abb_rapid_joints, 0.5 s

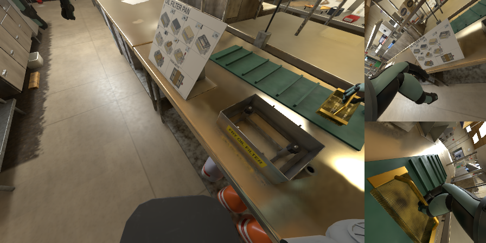R joints 37 89 -17 41 144 -88 -58, 475 -694 941, 15 -19 -97, 79 61 0, 0, tips 13 36 104, 20 44 105, 5 41 105. L joints 120 84 -63 104 136 -101 60, 483 211 1208, 0 0 -100, -91 41 0, 40, tips 13 -13 105, 20 -66 105, 5 -65 105. Torso joints 182. Base. Camera 179 -7 1287, 56 -5 -83, -6 -100 1
T_ROB_R: MoveAbsJ [37.3,89.0,-16.8,40.9,144.5,-88.4,-57.8], vmax, fine, tool0;
T_ROB_R: g_MoveTo 0.0;
T_ROB_R: Set_thumb [13.4,36.4,103.5];
T_ROB_R: Set_index [20.0,44.4,104.8];
T_ROB_R: Set_middle [4.9,41.3,104.7];
T_ROB_L: MoveAbsJ [120.0,84.0,-63.3,103.9,136.0,-100.7,60.4], vmax, fine, tool0;
T_ROB_L: g_MoveTo 39.7;
T_ROB_L: Set_thumb [12.9,-13.1,104.5];
T_ROB_L: Set_index [20.1,-65.5,105.4];
T_ROB_L: Set_middle [5.3,-65.4,105.4];
Set_torso [182.1];
Set_base [0.0,0.0,0.0];

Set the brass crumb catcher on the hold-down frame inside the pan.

T_ROB_R: MoveAbsJ [25.5,98.7,-12.1,55.5,148.8,-80.9,-49.1], vmax, fine, tool0;
T_ROB_R: Set_thumb [13.7,44.1,100.3];
T_ROB_R: Set_index [19.4,42.0,104.0];
T_ROB_R: Set_middle [4.4,37.0,102.0];
T_ROB_L: MoveAbsJ [119.9,84.1,-63.3,104.0,136.0,-100.7,60.4], vmax, fine, tool0;
T_ROB_L: g_MoveTo 40.0;
T_ROB_L: Set_thumb [12.7,-12.9,104.5];
T_ROB_L: Set_index [20.1,-65.7,105.4];
T_ROB_L: Set_middle [5.4,-65.4,105.4];
